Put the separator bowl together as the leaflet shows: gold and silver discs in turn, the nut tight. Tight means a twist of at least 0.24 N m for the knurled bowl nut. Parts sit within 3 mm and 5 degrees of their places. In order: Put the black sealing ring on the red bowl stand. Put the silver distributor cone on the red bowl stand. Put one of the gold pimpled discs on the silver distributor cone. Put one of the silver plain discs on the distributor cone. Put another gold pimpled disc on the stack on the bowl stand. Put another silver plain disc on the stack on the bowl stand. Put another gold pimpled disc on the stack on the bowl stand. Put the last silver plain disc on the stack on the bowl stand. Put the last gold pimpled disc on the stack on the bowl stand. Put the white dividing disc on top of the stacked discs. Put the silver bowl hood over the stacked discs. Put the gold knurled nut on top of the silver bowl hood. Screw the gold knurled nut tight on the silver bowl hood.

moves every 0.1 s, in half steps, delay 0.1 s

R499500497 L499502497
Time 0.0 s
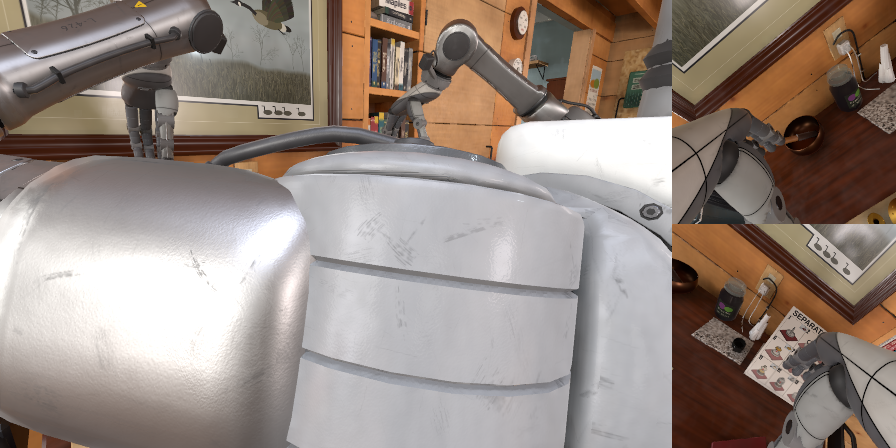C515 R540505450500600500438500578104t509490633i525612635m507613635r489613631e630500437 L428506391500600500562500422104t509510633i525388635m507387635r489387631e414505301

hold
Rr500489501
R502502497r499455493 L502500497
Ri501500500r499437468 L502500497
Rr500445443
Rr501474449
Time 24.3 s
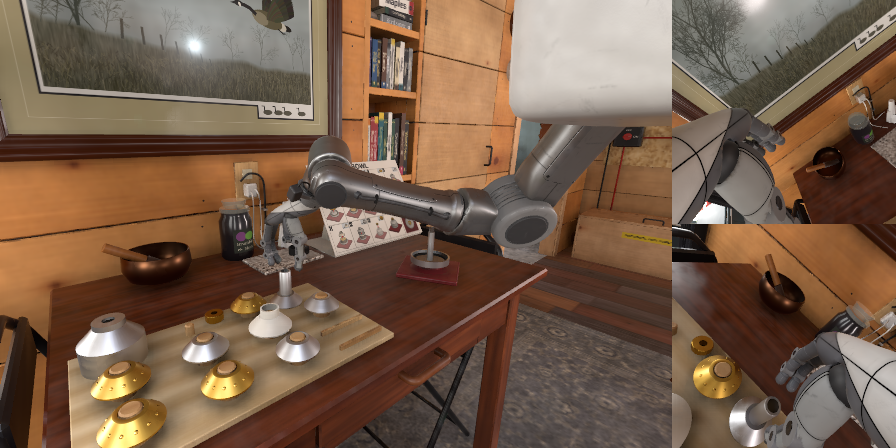C515 R474561412501600500421501561049t513518634i526583636m507583636r489544571e580532392 L428436391500600500562500422104t509510633i525388635m507387635r489387631e414435301

R498536499t501506500i500495500m500495500
R500548500i500494500m500494500
R503550499t501505500i500495500m500495500
R503544499t500504499i500497499m500498499
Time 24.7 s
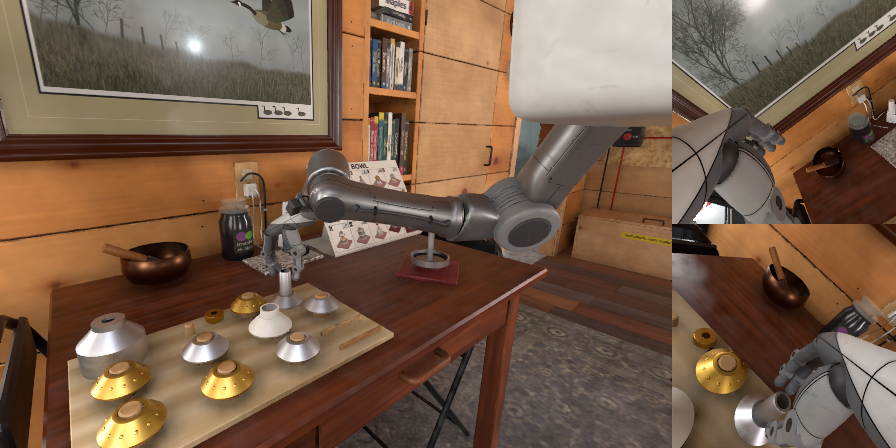C515 R473569412501600500421501561037t514524634i526577636m507577636r489544571e581533390 L428436391500600500562500422104t509510633i525388635m507387635r489387631e414435301

R501534498t500501500i500498500m500499500
R501520498t500501500
hold
hold
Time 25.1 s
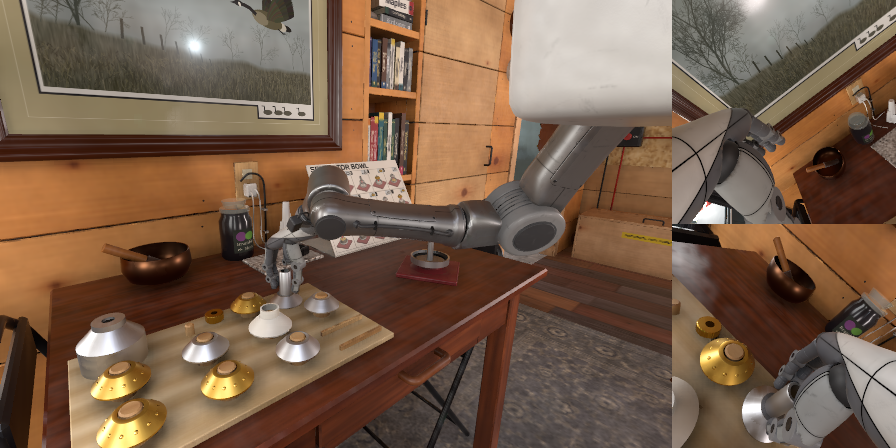C515 R473574412501600500421501561034t514526634i526575636m507576636r489544571e581534389 L428436391500600500562500422104t509510633i525388635m507387635r489387631e414435301

hold
Rt500502500i500498500m500498500
Rt501505500i500494500m500494500
hold
Rt501505500i500494500m500494500
Rt501504500i500494500m500494500
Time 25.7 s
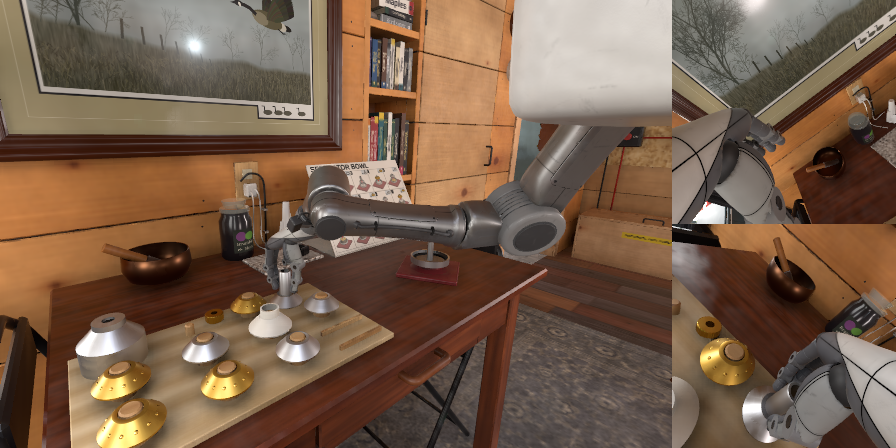C515 R473574412501600500421501561024t515530634i526570636m507571636r489544571e581534389 L428436391500600500562500422104t509510633i525388635m507387635r489387631e414435301

Rt501504500i500494500m500494500
Rt500500499i500498500m500499500
Rt501509498i499496499m500497498r500500499
Rt502517495i498493497m499493496r500500497
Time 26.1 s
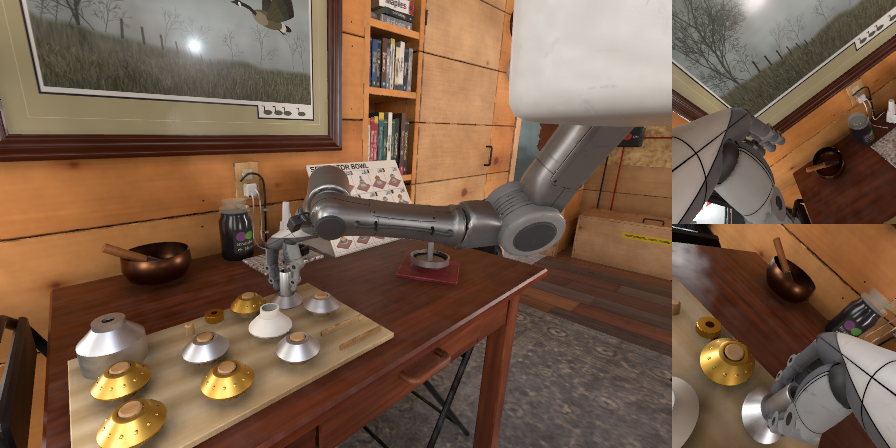C515 R473574412501600500421501561019t515531634i526566636m507567636r489544571e581534389 L428436391500600500562500422104t509510633i525388635m507387635r489387631e414435301

Rt502522493i498490496m499490495
Rt502521493r500500497
Rt502521493i498489496m500490496r500500497
Rt502521493r500500497
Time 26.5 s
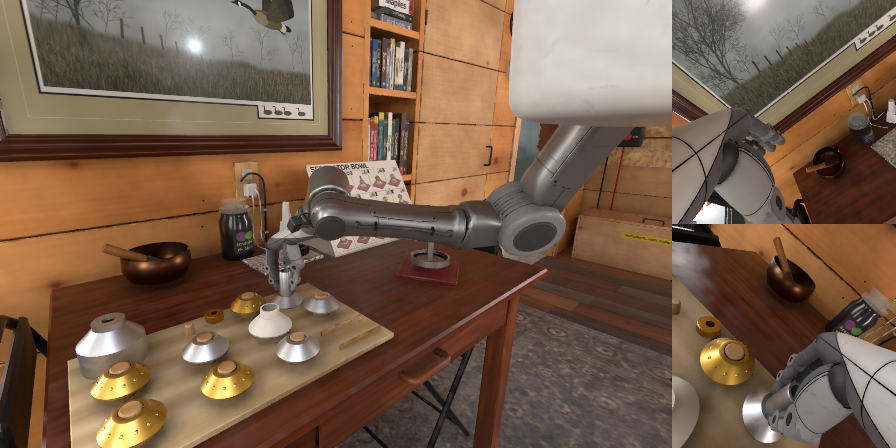C515 R473574412501600500421501561016t516534634i526566635m506567635r489544567e581534389 L428436391500600500562500422104t509510633i525388635m507387635r489387631e414435301

Rt502521493r500500497
Rt502521493r500501497
R503496499t502521493r500501497
R503476499t501521493r500501497
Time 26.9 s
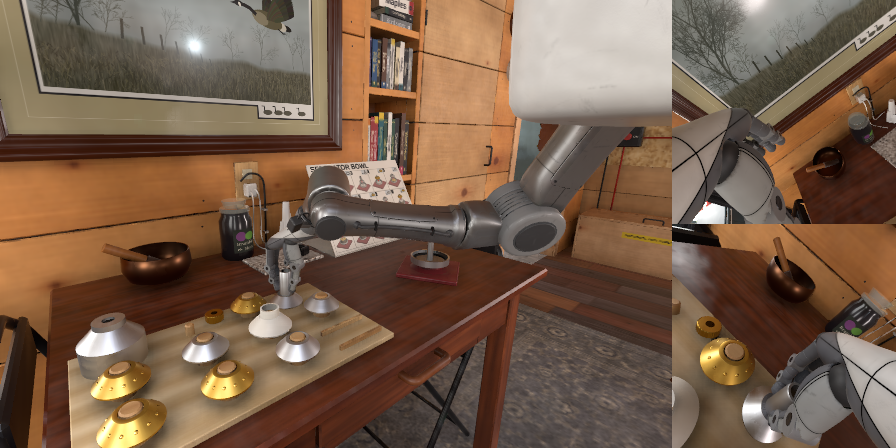C515 R473574412501600500421501561017t516533634i526566635m507567635r489544563e581534389 L428436391500600500562500422104t509510633i525388635m507387635r489387631e414435301

R502452501t501521493
R502432501t501521493r500501498
R506422502t501521493e489482528
R531424515500502500500t501521493r500501499
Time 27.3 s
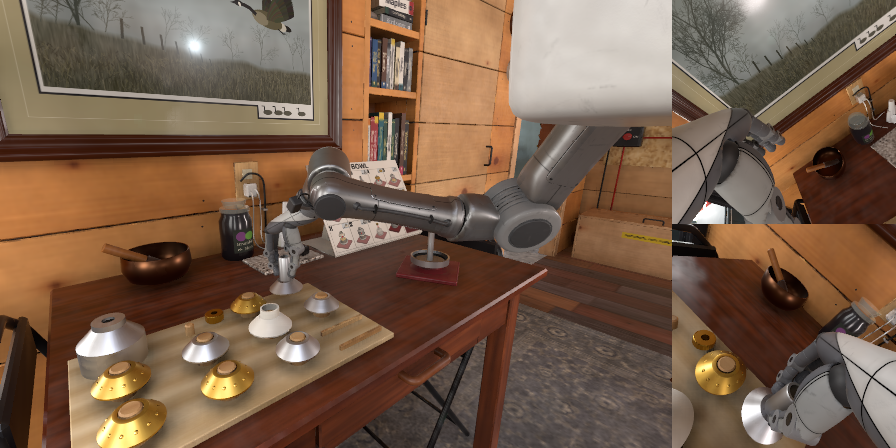C515 R473561412500600500421500561016t516533634i526566635m507566635r489546561e580532392 L428436391500600500562500422104t509510633i525388635m507387635r489387631e414435301

R560434532500506500500t501521493
R587452546500508500500t501521493
R599468549500508500500t501521493
R604478553501510498500t501521493
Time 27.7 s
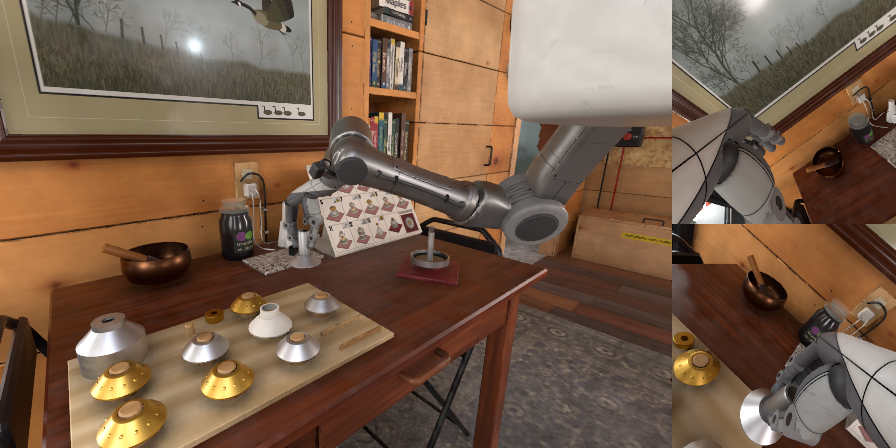C515 R488551420499600500423499564016t516533634i526566635m507566635r489546560e591532396 L428436391500600500562500422104t509510633i525388635m507387635r489387631e414435301

R604480553499510497500t501521493e579490525
R604480553499510497500t501521493e580486523
R603480554500510500500t501521493e581484519
R603480554500510500500t501521493e581482514
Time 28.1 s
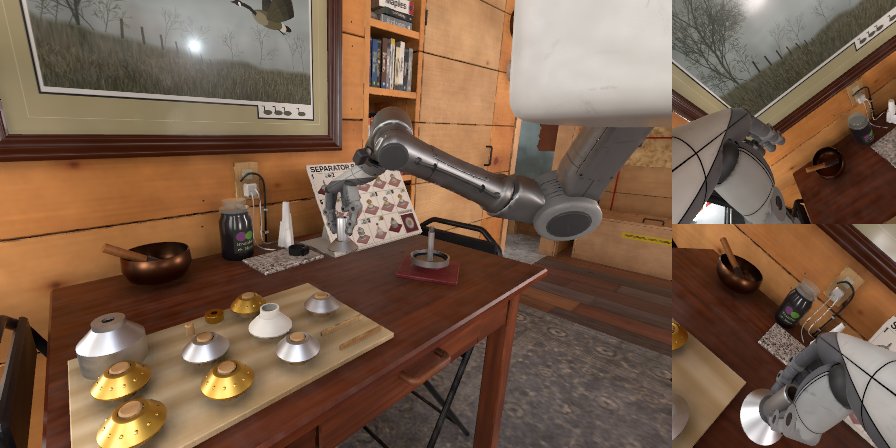C515 R509546430499600500428500569016t516533634i526566635m507566635r489546560e608530399 L428436391500600500562500422104t509510633i525388635m507387635r489387631e414435301

R604480553501510498500t501521493
R604480553499510497500t501521493
R602480551499510497500t501521493
R602480551500510500500t501521493
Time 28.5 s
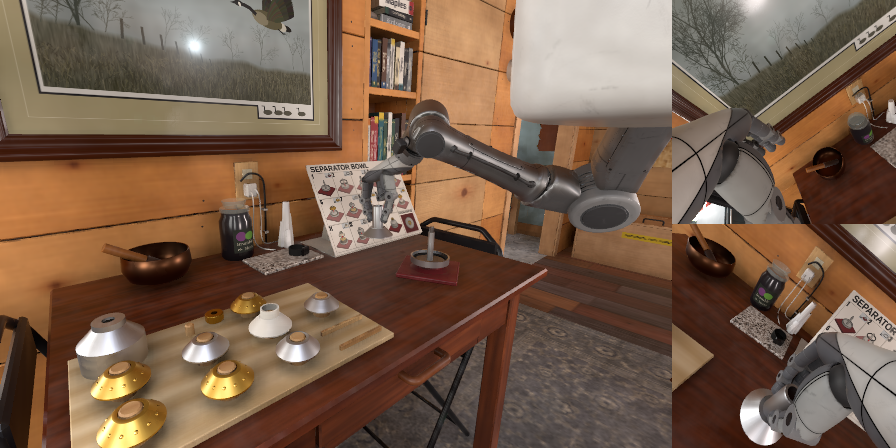C515 R530542441500600499433500574016t516533634i526566635m507566635r489546560e626526400 L428436391500600500562500422104t509510633i525388635m507387635r489387631e414435301

R602482551500512500500t501521493
R602486551501512498500t501521493
R600490552501510498500t500521493
R593498548501508498500t500521493
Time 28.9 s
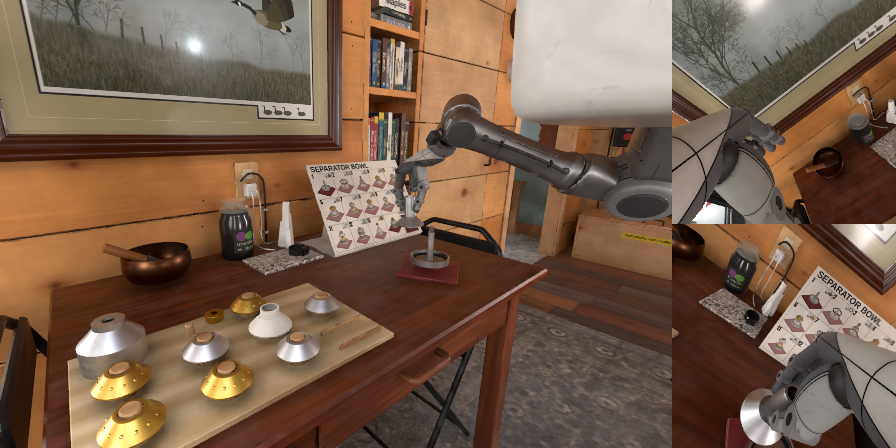C515 R550539452500600500439500579016t516533634i526566635m507566635r489546560e642520398 L428436391500600500562500422104t509510633i525388635m507387635r489387631e414435301

R583508541500508500500t500521493
R556520527500506500500t500521493
R530528512t500521493m499491497
R509520501t500521493
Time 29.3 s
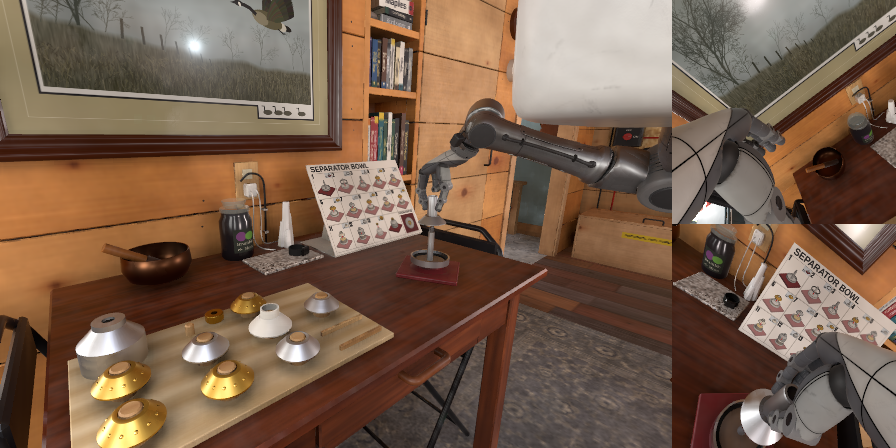C515 R563542459500600499442501581016t516533634i526566635m507566635r489546560e651517394 L428436391500600500562500422104t509510633i525388635m507387635r489387631e414435301

R501510498t500521493
Rt500521493m500491496
Rt500521493
Rt500521493
